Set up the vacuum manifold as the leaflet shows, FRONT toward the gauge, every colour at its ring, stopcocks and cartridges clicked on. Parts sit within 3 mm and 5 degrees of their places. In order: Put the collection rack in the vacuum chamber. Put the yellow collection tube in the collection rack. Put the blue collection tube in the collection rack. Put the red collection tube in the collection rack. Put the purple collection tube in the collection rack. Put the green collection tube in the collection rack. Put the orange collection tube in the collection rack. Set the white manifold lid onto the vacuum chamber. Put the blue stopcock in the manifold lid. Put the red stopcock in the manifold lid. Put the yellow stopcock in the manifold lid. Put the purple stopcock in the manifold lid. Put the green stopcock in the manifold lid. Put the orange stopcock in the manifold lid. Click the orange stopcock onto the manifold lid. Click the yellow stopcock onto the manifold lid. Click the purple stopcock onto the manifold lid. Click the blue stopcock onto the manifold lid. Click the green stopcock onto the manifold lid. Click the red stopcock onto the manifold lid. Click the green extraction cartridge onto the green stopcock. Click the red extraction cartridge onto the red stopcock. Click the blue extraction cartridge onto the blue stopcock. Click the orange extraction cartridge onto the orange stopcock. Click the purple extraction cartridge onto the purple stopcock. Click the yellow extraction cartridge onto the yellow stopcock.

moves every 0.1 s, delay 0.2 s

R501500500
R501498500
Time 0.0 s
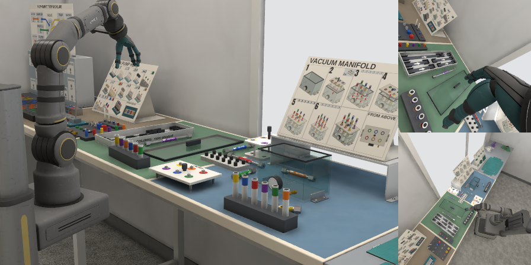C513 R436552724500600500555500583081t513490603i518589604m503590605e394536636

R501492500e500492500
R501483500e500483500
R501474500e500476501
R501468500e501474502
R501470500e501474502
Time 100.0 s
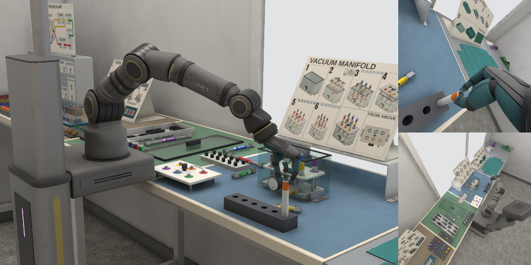C513 R550605570500600500592500462005t513526604i513549605m505537556e460539617

hold
R500498501
R500499501m500501498
hold
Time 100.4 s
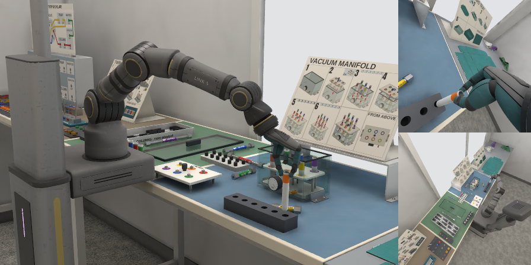C513 R550603570500600500592500462005t513526604i513549605m505537554e460538617

hold
R501489503
R502478507500501500500
R506466522
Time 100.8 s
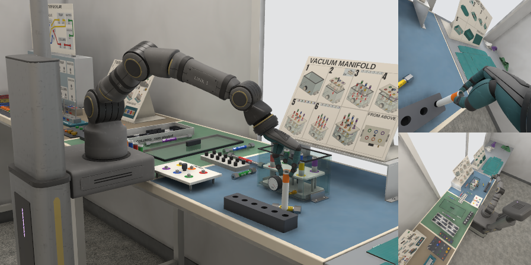C513 R550602570500600500592500462005t513526604i513549605m505538553e460538617

R510462539500502500500
R515463559499503500500
R517468571499504500500
R517473578499505500500e500476539
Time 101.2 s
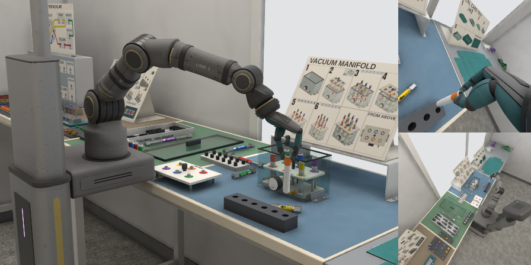C513 R554590581500600500591500460005t513526604i513549605m505538553e459531625

R515476581500505500500
R513481582500505500500
R511486582500504500500
R509498576500504500500
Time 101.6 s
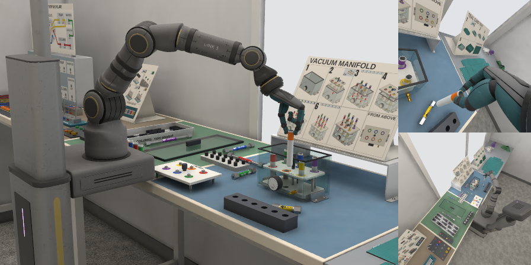C513 R560582608500600499589499454005t513526604i513549605m505538553e460524638

R507510566500504500500
R504526549500503500500
R502537534
R501538519500501500500
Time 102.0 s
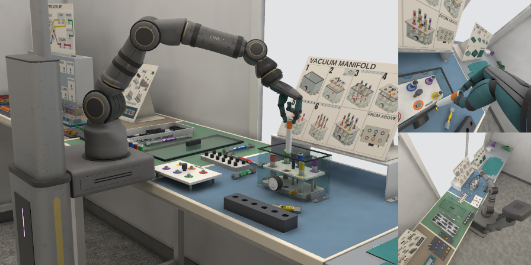C513 R563584631500600499587499450005t513526604i513549605m505538553e462522648

R501532509
R500519503
hold
R500502500
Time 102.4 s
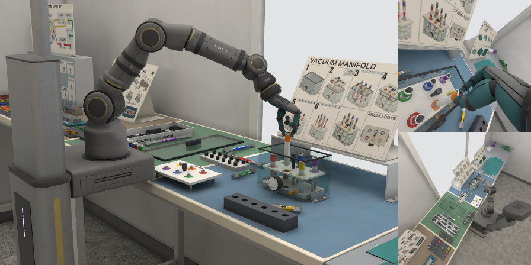C513 R563595636500600499586499450005t513526604i513549605m505538553e464523650

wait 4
R500500499
hold
hold
hold
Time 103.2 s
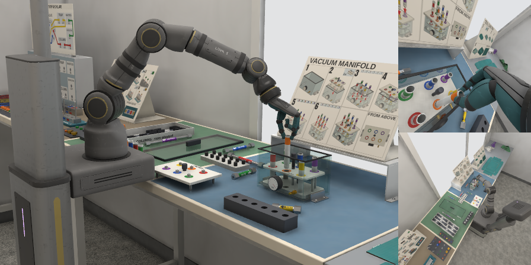C513 R563596636500600499586499450005t513526604i513549605m505538553e465523650

R500505500
R500511500
R500521500
R500527500
R500531501
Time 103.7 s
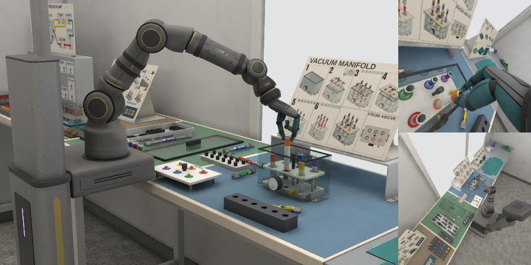C513 R563598636500600499586499450005t513526604i513549605m505538553e466524650

R500530500
R500525501500500499500
R500519500
hold
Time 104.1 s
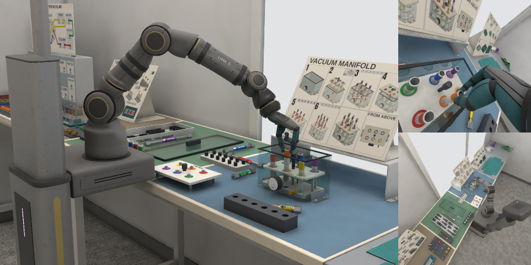C513 R563608636500600499586499450005t513526604i513549605m505538553e469527651

R500505500
hold
hold
Rt501510497i502491497
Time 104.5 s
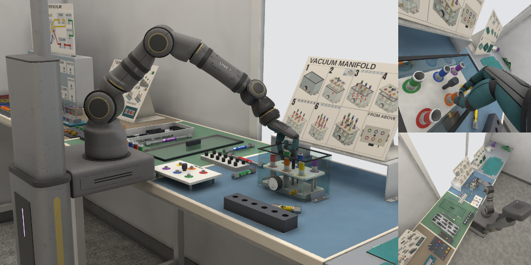C513 R563612636501600499586498450005t513526604i513549605m505538553e470527652

Rt500503499i500497499
Rt500499500i500501500
Rt500499500
Rt500498500i500502500
Rt500498500
Rt500497500i499503500
Rt500498500i499504500m500500501
Rt500501500i500503500m500499505
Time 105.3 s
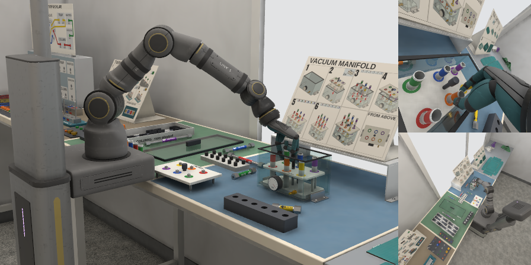C513 R563612636501600499586498450010t513523604i513553606m505538553e470528652

Rt500501500m500499504
R500498500m500499506e499500496
R500493500m500501503
R500485500m500501503
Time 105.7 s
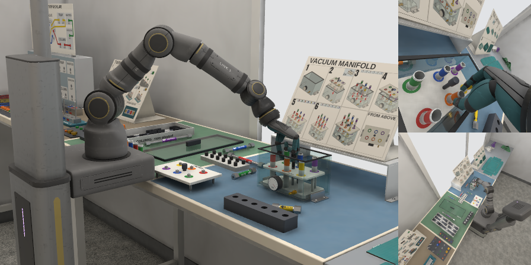C513 R563612636501600499586498450011t513523604i513556606m505537557e470527652

R501476500m500500502
R500469500m500500502
R500464500
R500464501m500500501
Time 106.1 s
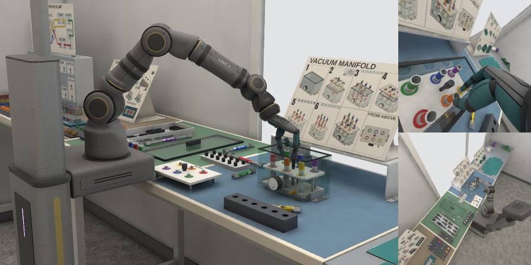C513 R563605635501600499586498450011t513523604i513556606m505537561e467526650

R500470500
R500478501
R500488500m500499501
hold
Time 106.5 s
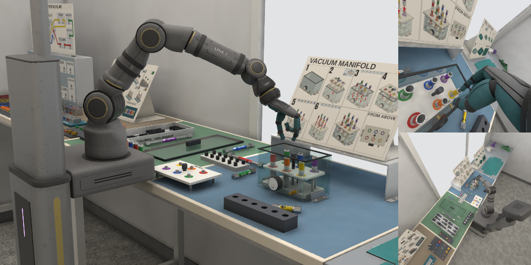C513 R563595635501600499586498450011t513523604i513556606m505537561e464523650

R501498500
hold
hold
hold
Rt499499501i500502500m500500501
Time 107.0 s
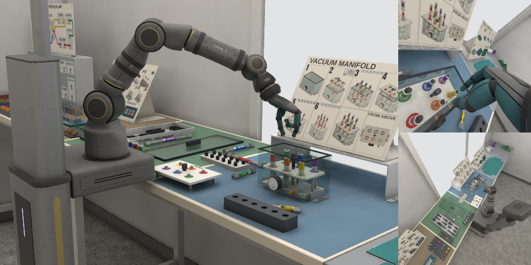C513 R563593635501600499586498450011t513523604i513556606m505536562e464523650

Rt499492502i500510502m500501509
Rt499481502i500521501m499512529
Rt500472499i503526499m498531539
Rt501474497i505523497m498549532
Rm500537514
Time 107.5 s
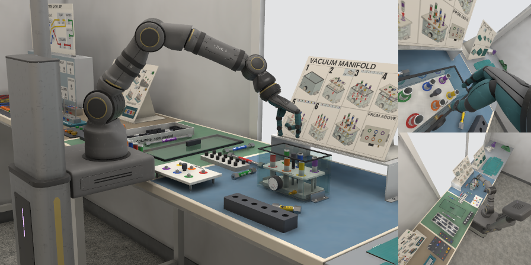C513 R563593635501600499586498450043t512506607i514576607m504546591e464523650

Rm500523501
Rm500511499
hold
R497500503500497500500t500505501i500494501m500492500
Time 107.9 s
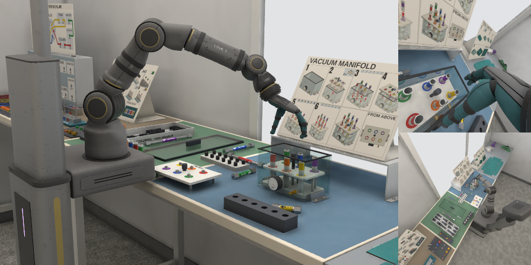C513 R563593635501600499586498450081t513490603i518588605m503586605e464523650

R493501507500493500500t500511501i500488501m500488500
R486501512500486500500t500513501m500488500
R480502517500480500500t500513500i500494499m500489500
R475502520500475500500t499512500i500493499m500488500
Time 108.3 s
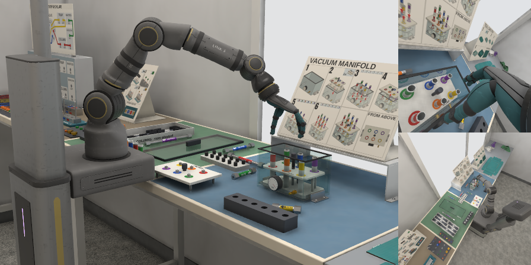C513 R561594637501600499590498456065t513499605i518577606m503577605e461521650

R472503521500473500500t499512500i500491500m500488500
R472503521500472501500t500512500i500490500m500490500
R472503520500472501500t500505500i500490500m500495500
R472504519500472501500t500503500i500495500m500497500
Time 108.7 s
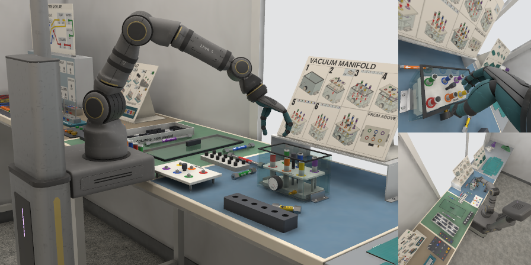C513 R552595645502600499599498485040t512513605i518567606m503564605e453517647

R471504518500472501500t500499500i500499500m500499500e480498478
R471503517501472500500t500504499i500497499m500497499e481500475
R471503516501471500500t500502500i500498500m500499500e482503472
R471502516501471500500t500503500i500497500e483505472
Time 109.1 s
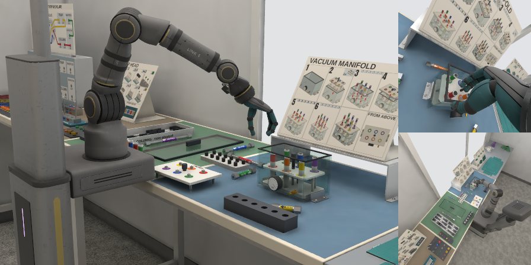C513 R542596651501600499598499518033t513516604i518562606m503560605e446516641

R471503515500471501500t501506499i500495499m500498500e485508470
R471502514500472501500t500501500i500500499m500501500
R471502513500472500500t500499500i500501500m500501500
R471502512501472500500
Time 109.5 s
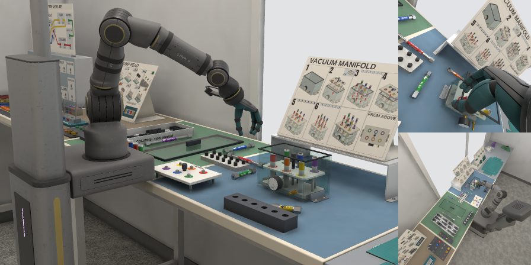C513 R532597656501600499587500550025t513521604i518558605m503559605e440518632

R471503511501472500500
R470503510500472501500
R470503509500472501500
R470503508500472501500
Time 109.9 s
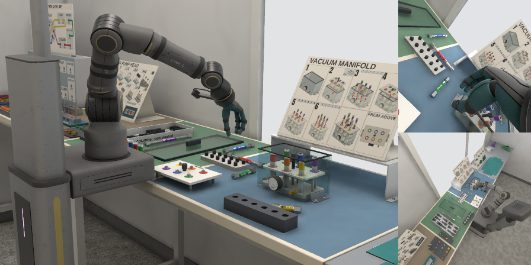C513 R522598661501600500566499575029t513519604i518560605m503560605e436522622

R470504508500472501500
R470504507500472501500
R469503506500472501500
R469503505500472501500
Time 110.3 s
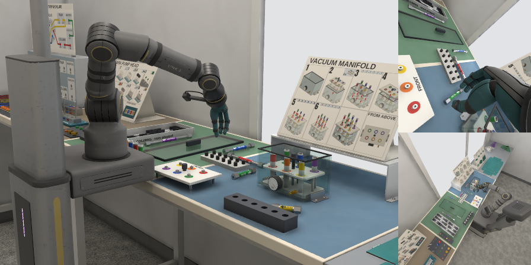C513 R511599663501600500537499593029t513519604i518560605m503560605e434527616

R469503504500472500500
R469503503500472500500
R469503502500472501500
R469505501500472501500
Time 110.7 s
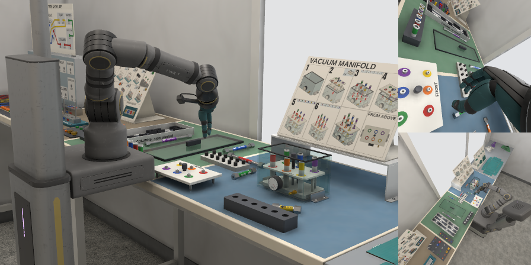C513 R500600665501600500505500600029t513519604i518560605m503560605e432532611

R470507501499473501500
R473515500499476500500
R479527500500481500500
R486533500500487501500
